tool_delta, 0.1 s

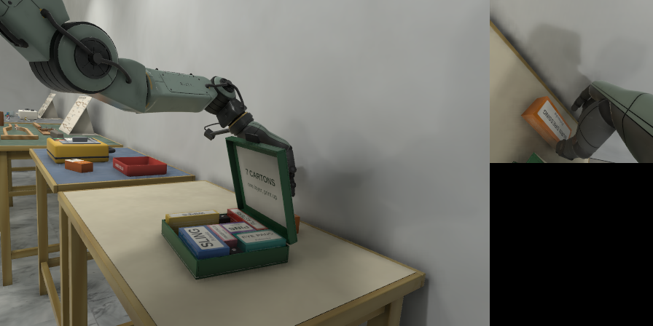R 84 192 794, 22 88 -42, 88 1 47, 48, tips 19 10 149, 19 102 150, 8 53 90, -13 49 80. Base. Camera 274, 1 16 99, 100 -7 0

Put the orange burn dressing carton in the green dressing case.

R502500503499501500501t500500500i500500500m500500500r500500499
